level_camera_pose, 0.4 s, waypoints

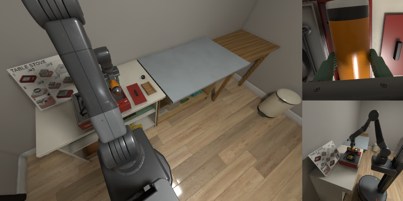R -256 599 572, 0 100 0, 87 0 50, 56. Base. Camera 732, 0 81 59, 100 0 0
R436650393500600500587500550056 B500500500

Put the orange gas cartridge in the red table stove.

R434652392500600500587500550046
